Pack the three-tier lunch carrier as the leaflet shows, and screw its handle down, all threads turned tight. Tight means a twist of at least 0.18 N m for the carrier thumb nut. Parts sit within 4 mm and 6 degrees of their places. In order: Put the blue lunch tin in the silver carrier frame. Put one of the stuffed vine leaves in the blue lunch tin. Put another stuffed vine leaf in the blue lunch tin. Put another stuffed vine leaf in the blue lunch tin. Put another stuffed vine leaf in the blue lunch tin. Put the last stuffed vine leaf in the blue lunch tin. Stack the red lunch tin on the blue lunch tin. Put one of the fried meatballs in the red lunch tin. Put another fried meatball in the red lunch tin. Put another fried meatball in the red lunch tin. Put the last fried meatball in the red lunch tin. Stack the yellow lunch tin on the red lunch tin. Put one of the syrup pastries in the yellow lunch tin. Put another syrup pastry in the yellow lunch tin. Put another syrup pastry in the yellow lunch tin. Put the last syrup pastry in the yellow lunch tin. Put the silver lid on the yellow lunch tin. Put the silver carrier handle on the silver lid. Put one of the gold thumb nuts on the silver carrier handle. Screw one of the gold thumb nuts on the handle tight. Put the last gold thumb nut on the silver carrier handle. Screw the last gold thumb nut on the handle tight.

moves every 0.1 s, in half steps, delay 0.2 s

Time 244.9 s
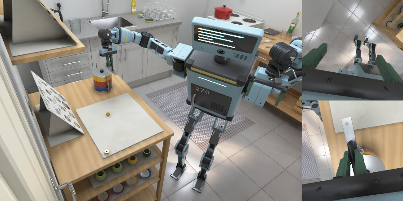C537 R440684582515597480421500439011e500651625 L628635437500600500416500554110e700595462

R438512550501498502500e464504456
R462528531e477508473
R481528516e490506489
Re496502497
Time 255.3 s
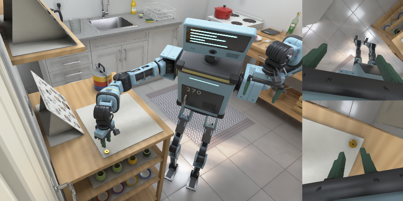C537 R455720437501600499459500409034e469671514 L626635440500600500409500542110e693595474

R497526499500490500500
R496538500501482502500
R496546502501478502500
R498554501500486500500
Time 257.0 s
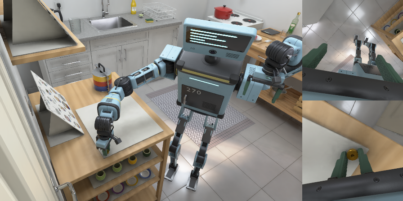C537 R455738437501600499473500404024e471679513 L626635440500600500409500542110e693595474

R488452542
R481452573
R478454588502498499500
R477460595
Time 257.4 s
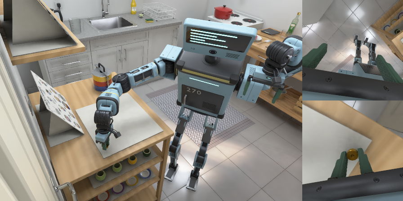C537 R453730444500600499473499404024e467676518 L626635439500600500409500542110e693595474

R477462595
R478466597
R476468598
R474468599499498498500
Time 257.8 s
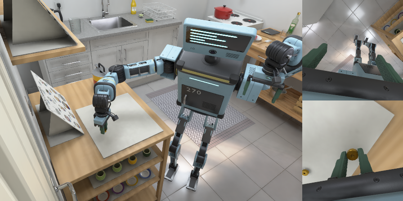C537 R448721464500600500474500404024e459673538 L626635440500600500409500542110e693595474

R476468598
R476468598502498499500
R476470598
R476472598
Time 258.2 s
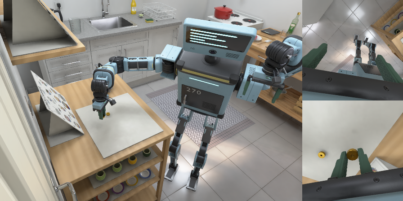C537 R442714486501600499475499403024e456669560 L626635440500600500409500542110e693595474

R476472598500498500500
R476472598
R475472596
R475474596
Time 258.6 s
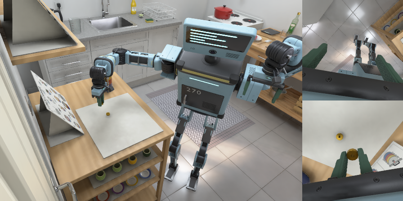C537 R437708507500600499476499403024e458663579 L626635440500600500409500542110e693595474

R476474598502498499500
R476474598e533484564
R476474598
R474476599500498500500
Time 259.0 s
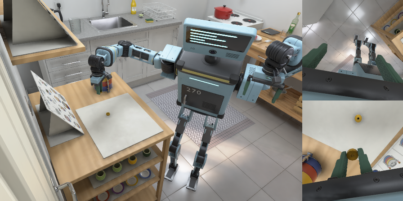C537 R431702529500600500477500403024e464657596 L626635440500600500409500542110e693595474

R475478600
R476476598
R476476598
R474478599500498500500
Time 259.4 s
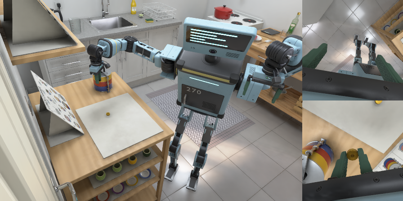C537 R425696551500600499478499402024e473654609 L626635440500600500409500542110e693595474

R474480599e528498528
R474480599e528486524
R475480600e529474521
R477480600
